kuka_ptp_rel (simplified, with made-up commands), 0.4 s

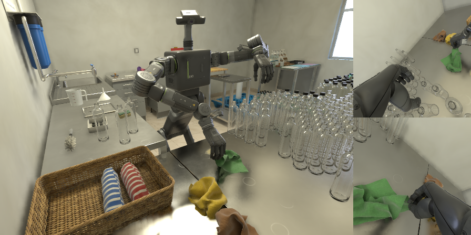R joints 83 49 -113 101 35 -52 86, 516 -242 91, 2 0 -100, 99 -10 2, 0, tips 14 46 122, 20 56 125, 4 54 124, -12 50 122, -27 52 110. L joints 99 52 -78 119 78 -77 46, 439 149 383, 0 0 -100, -92 39 0, 51, tips 15 -14 124, 21 -80 125, 4 -80 125, -13 -81 122, -27 -83 110. Torso joints 363. Base. Camera 1037 -816 604, -77 52 -38, 57 82 -4

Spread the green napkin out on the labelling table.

R: PTP_REL {A1 1.01, A2 2.16, A3 -0.31, A4 1.08, A5 2.08, A6 0.96, A7 -2.88}
L: GRIP(51.5)
